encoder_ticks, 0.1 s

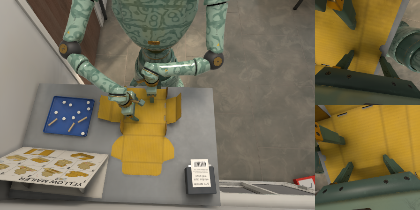R joints 57 26 -75 86 90 -82 -14, 463 -67 17, 0 31 -95, 100 2 0, 88. L joints 48 13 -77 98 80 -117 28, 362 4 15, 6 0 -100, -100 -2 -6, 76. Torso joints 360. Base. Camera 833 68 1029, -37 -3 -93, -6 100 -1
2694,2349,1196,3024,3074,1118,1890,88,2591,2190,1177,3167,2954,716,2364,76,360,0,0,2048

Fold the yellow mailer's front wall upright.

2679,2343,1192,3009,3055,1135,1874,88,2596,2186,1184,3147,2951,727,2344,76,360,0,0,2048
